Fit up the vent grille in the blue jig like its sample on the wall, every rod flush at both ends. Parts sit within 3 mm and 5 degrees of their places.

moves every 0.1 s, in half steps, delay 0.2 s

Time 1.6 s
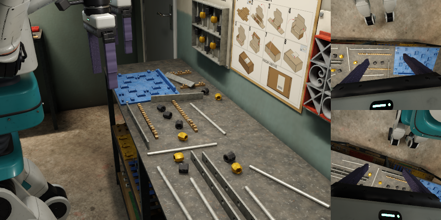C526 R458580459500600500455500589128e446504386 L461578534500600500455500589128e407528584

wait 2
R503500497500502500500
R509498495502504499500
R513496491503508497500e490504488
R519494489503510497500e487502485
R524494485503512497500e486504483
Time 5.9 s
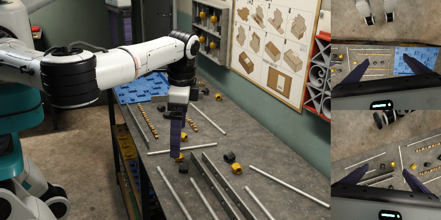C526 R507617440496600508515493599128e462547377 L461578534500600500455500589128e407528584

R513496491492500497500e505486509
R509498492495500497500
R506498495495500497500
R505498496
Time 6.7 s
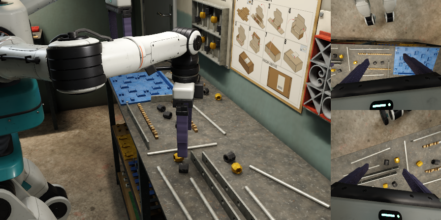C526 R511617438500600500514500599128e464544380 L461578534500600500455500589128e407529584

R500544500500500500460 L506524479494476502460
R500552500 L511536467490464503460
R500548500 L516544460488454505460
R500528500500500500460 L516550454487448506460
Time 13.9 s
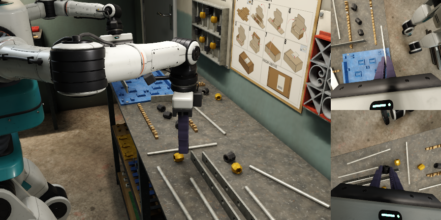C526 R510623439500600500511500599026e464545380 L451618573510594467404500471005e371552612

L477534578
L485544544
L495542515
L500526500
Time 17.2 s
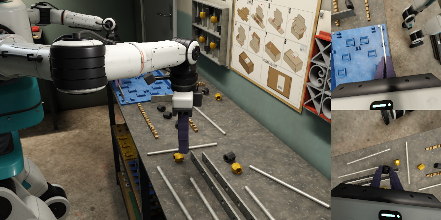C526 R510623439500600500511500599026e464544380 L446635589510594467404500471005e366559613

hold
hold
L500500500500500500512
hold
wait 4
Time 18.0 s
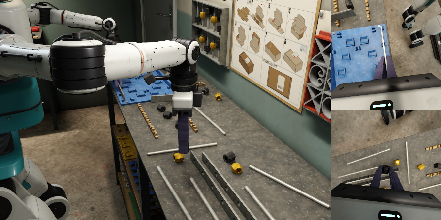C526 R510623439500600500511500599026e464544380 L446635589510594467404500471017e366559613

hold
hold
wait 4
L500476500
L503452497500500500525
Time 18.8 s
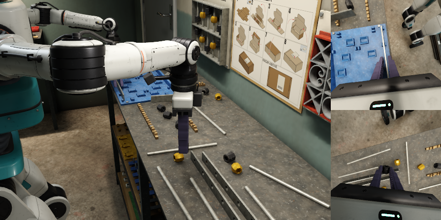C526 R510623439500600500511500599026e464544380 L446635589510594467404500471017e366559613

L520440480502496499500e513474500
L539444459500494500500e535474494
L557462438498490501500e552482487
L568484426497488500500
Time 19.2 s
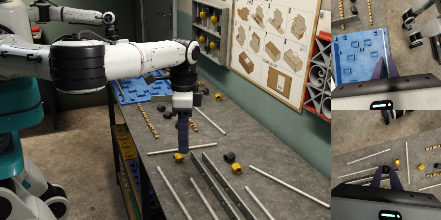C526 R510623439500600500511500599026e464545380 L449626586511594468405501470017e368555612

L573496422499488498500
L576498422499488498500
L576498422499486498500
L574500421499486498500
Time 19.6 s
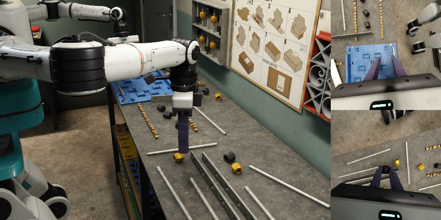C526 R510623439500600500511500599026e464545380 L464622570513594468408500462042e384554607

L574502421499488498500
L573504422499488498500
L571508426497488497500
L564514433497488497500
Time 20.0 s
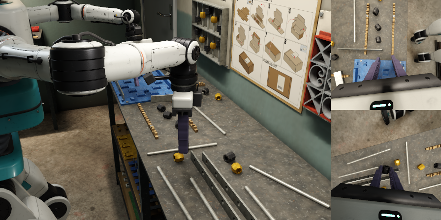C526 R510623439500600500511500599026e464545380 L480622553516593468412499453042e400555596

L540526458500492497500e537506463
L517534483
L504524499
hold
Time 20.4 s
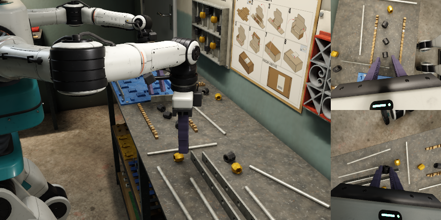C526 R510623439500600500511500599026e464545380 L492626541519593469415500447042e408557588

hold
hold
L503516495498502501500
L505530490498504501500
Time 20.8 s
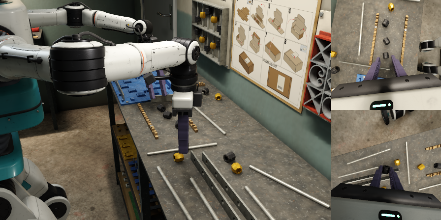C526 R510623439500600500511500599026e464545380 L492628541520593469415500447042e408557588

L507538486
L508536488
L507532489
L505524493
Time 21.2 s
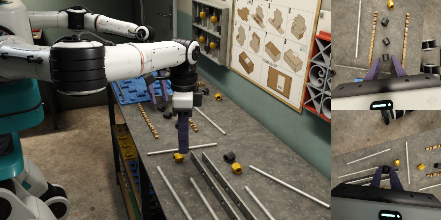C526 R510623439500600500511500599026e464545380 L493636538519593467414499448042e411561585

L502514496
hold
hold
L500500500500500500460
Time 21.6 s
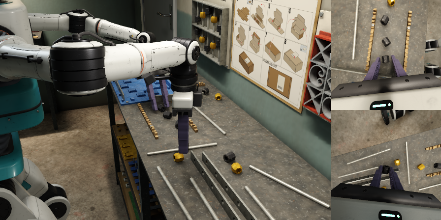C526 R510623439500600500511500599026e464545380 L494639537519593468414499448042e411563584

L501500502500500500460
L500500500500500500460
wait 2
L500498500500500500490
L500498500500500500490
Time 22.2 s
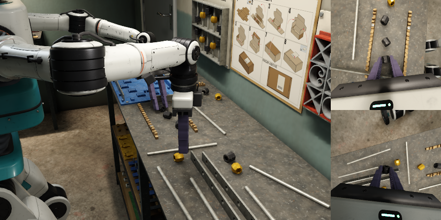C526 R510623439500600500511500599026e464545380 L494639537519593468414500448025e411563583

L500498500500500500490
L500500500
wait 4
L500480500
L500458500
L501438502
L501432502500502500500
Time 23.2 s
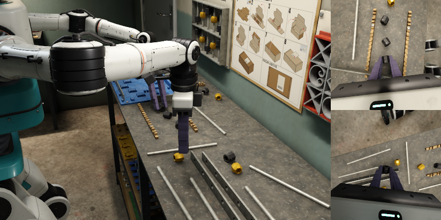C526 R510623439500600500511500599026e464545380 L494636537519593468414500448025e411561584

L500444500
L499466498500500500500
L500486500
hold
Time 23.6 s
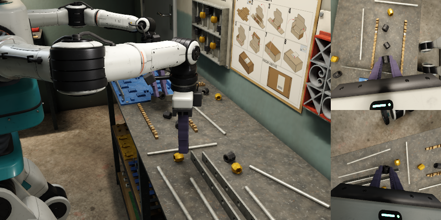C526 R510623439500600500511500599026e464545380 L494624537519593468414500449025e411555585

hold
hold
B500500502
B500500509
B500500520
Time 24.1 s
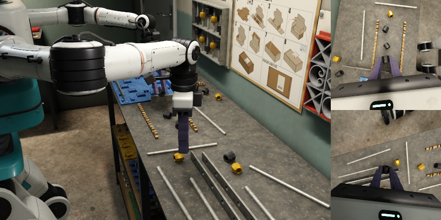C526 R510623439500600500511500599026e464545380 L494623537519593468414500449025e411555585

R500498503 L498498504 B500500531
B500500540
B500500549
R501500502 B500500557
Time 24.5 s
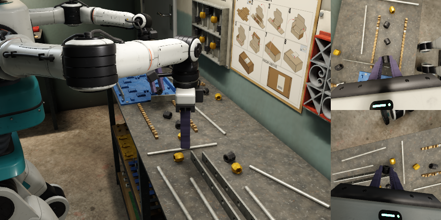C526 R512623449500600500504500600026e473545389 L489623546521593469418500443025e401555589

L498500501 B500500564
B500500569
B500500574
B500500577
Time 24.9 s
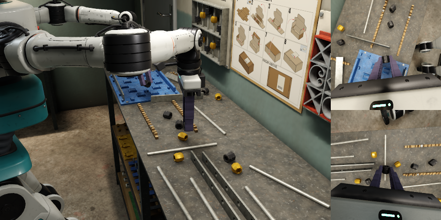C526 R515623476500600500486500599026e487545411 L475623568526593473430500429025e379555594

R498498501 B500500579
B500500579
B500500577
R500500500 B500500574
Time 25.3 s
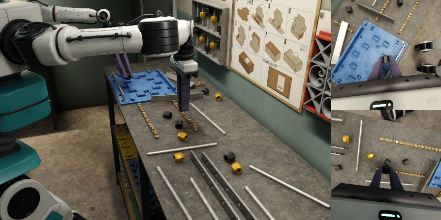C526 R511623511500600500463500593026e500544442 L450623591532593480448500414025e351555593

B500500571
B500500566
B500500559
B500500551
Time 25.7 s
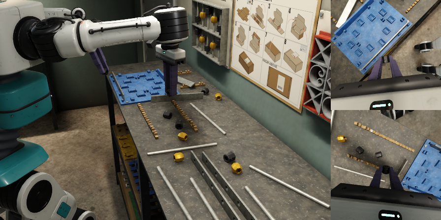C526 R500623543500600500443500582026e504544472 L423623607536593488469500405025e326555587

L502500499 B500500542
R502500499 B500500533
R502500499501500502500 B500500523
R500498497 B500500513
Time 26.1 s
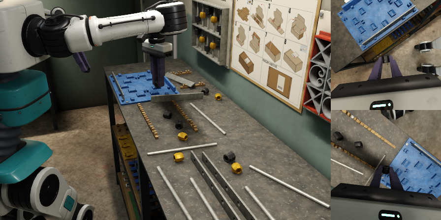C526 R489623562500600500432500573026e504545490 L404623613537593493483500401025e312555581

R502498496 L503498500 B503500504
B512500499
B525500499
R501502504 L500504503 B539500500
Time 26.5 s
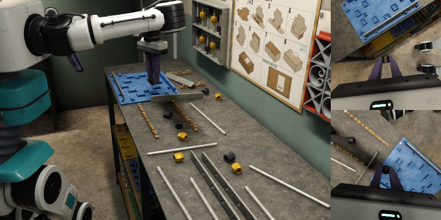C526 R486622566500600500429500571026e504545494 L399623615537593495486500401025e311555582

B550500500
B557500500
B560500500
B559500499
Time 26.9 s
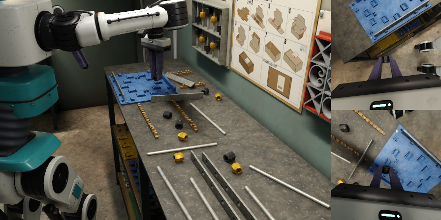C526 R490623584500600500429500571026e508545514 L403623633537593495486500401025e315555601

B555500499
B548500500
B537500500
B524500500
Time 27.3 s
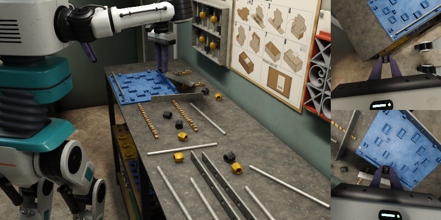C526 R496623608499600500429500571026e513545538 L409623658537593494486499401025e320555625

B510500499
B501500494
B498500483
B499500470
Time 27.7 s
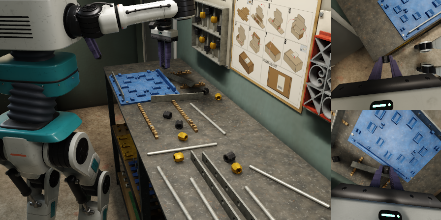C526 R498623617499600500430500571026e515545543 L411623667537593494486499401025e322555632

R502500499 L503500500 B500500457
R502500499 B501500447
B501500438
R502500499 L502498499 B500500431
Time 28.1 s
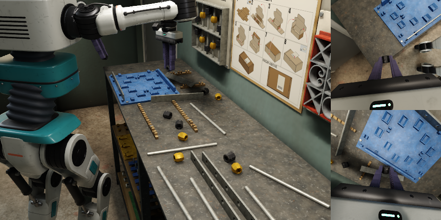C526 R506623603500600500437500578026e515545526 L425623662536593490475500403025e335555638

B500500427
B500500425
B500500426
B500500429
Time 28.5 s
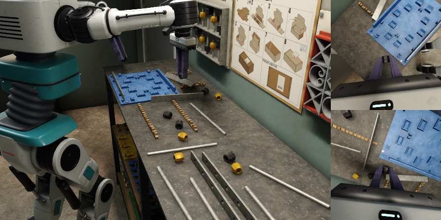C526 R519623574500600500455499589026e511545496 L452623648533593483456500410025e360555644

L500500500 B500500434
B500500442
B500500451
B500500462
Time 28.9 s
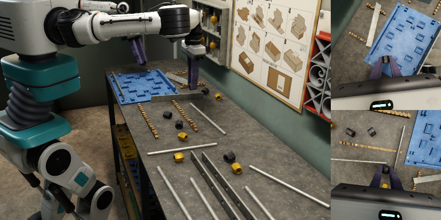C526 R525623543500600501475499597026e502545469 L476623630529593477438500422025e384555645

L498498501 B500500475
R500498503 L497498503 B500500488
R498498504497500500500 L497500505
hold
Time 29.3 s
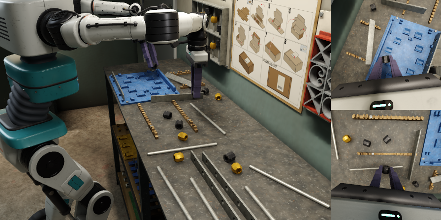C526 R526623528500600501485499599026e496545459 L486623619526593474430500429025e393555644

R500500500500500500500 L500500500
hold
hold
hold
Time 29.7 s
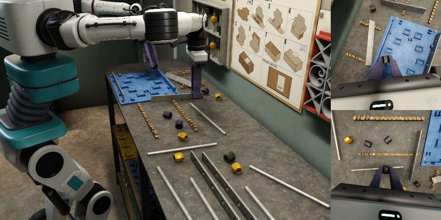C526 R526623528500600500485500599026e497545460 L485623620527593474430500429025e393555645

R483498514500498500500 L492500506500486500500
R462494530 L486502514500472500500
R442492546500496500500 L477502522500458500500
R430492560500494500500 L474504528500446500500
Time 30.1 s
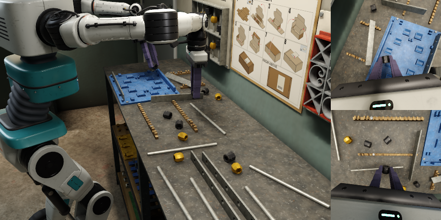C526 R524623530500600500484500599026e497544461 L485623620528593476435500424025e390555647

R421492565500494500500 L471504530500442500500
R420492566500494500500e514480551 L468504530500440500500
R420494566501494502500e513478562 L466504531500438500500
R420496566501494502500 L466506531500438500500
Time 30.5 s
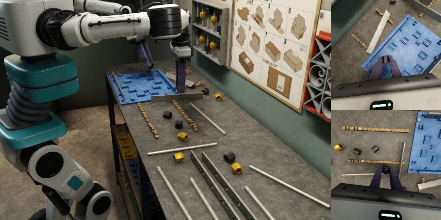C526 R508621543500600500480501598026e500541471 L479624626536593489470500405025e381551652

R421500567501494502500 L466506531498440501500
R421502567501494502500 L469510529498446501500
R420504566500494500500 L478522521501462502500
R421508565500494500500e497488586 L489530509501480502500
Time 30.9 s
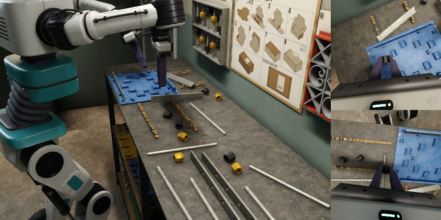C526 R491621558500600500476500597026e503539487 L471626633537593505515500401025e377548654

R429520558501494502500e493496582 L496522501500492500500
R442532549501496502500e493508569 L497508500
R467542529 L499500498
R491542508
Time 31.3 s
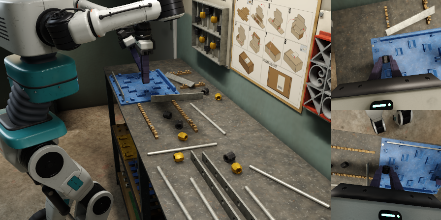C526 R474624571500600499472501596026e502538506 L469630635536593511529500404025e377550654

R500524500
hold
R500500500
hold
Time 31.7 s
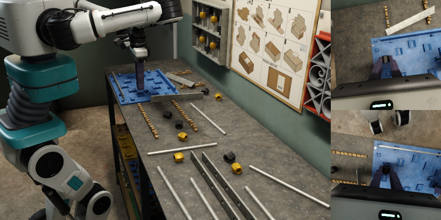C526 R471631573500600500472500596026e502541508 L469630635536593511528500404025e377550654

R500502500
R500514500
R500526500502498499500
R500530500
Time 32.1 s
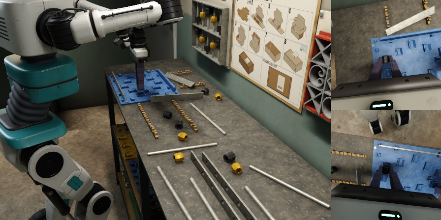C526 R471632573500600500472500596026e502542508 L469630635536593511528500404025e377550654

R499524498
R500514500
R500504500
hold
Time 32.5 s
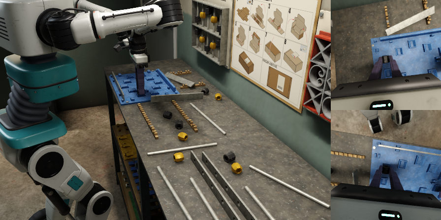C526 R471637573500600500471500596026e502545509 L469630635536593511528500404025e377550654

hold
R500500500500500500511
hold
hold
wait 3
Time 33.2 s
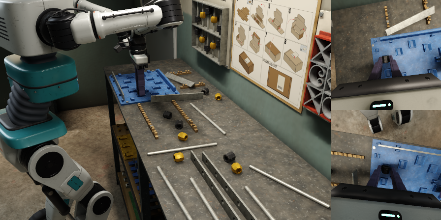C526 R471637573500600500471500596037e502545509 L469630635536593511528500404025e377550654

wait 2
R500478500
R502454496500504500506
R510440481500516500500
R520438462498530501500
R530458446498544501500e504474431
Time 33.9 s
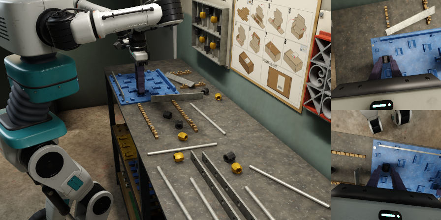C526 R472631572500600501473500596037e502541505 L469630635536593511528500404025e377550654

R537482432500554500500
R540494427500558500500
R541496425498558501500
R541496425498558501500
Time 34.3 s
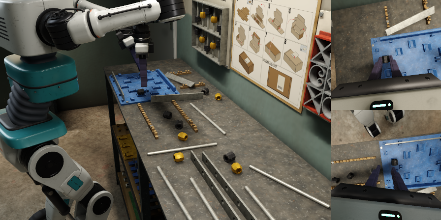C526 R479623560500600501508499600043e503538488 L469630635536593511528500404025e377550654

R540496427499560498500
R540498424499560498500
R541500425498558501500e474514417
R540502427498558501500
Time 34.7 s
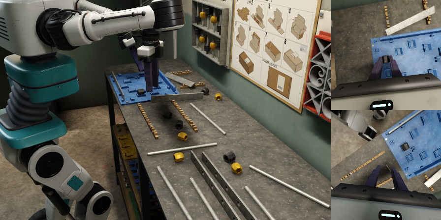C526 R488622544500600501551499586043e499541468 L469630635536593511528500404025e377550654

R540502427499558498500
R540502427499558498500
R540504427497558500500
R541504425497558500500
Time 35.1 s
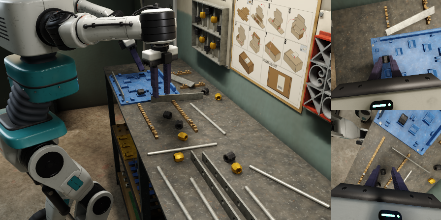C526 R496623527500600501583500555043e492546450 L469630635536593511528500404025e377550654

R541506425500558500500
R538506428500556500500
R534508435499552498500
R525518458499536498500
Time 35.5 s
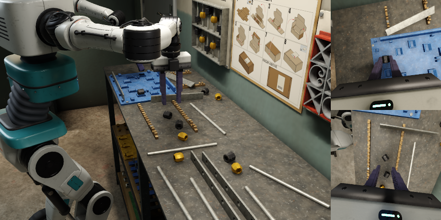C526 R505624511499600501599500514043e482553438 L469630635536593511528500404025e377550654

R513528478497518500500
R505520490
hold
hold
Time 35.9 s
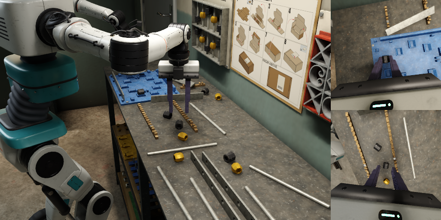C526 R510628503500600500600500491043e479555435 L469630635536593511528500404025e377550654

R498516501502500499500
R498532501
R498540501
R500540503
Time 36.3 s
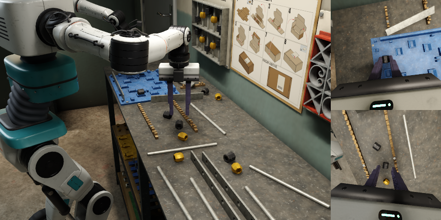C526 R510630503500600500600500491043e479555434 L469630635536593511528500404025e377550654

R500534500
R500526500
R500514500
hold
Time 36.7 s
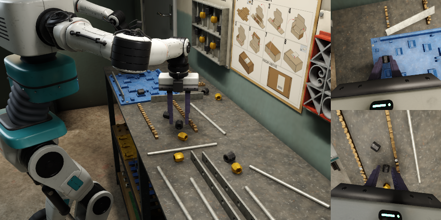C526 R510638503500600500600500491043e480555436 L469630635536593511528500404025e377550654

hold
R500500500500500500460
R500500500500500500460
R500500500500500500460
hold
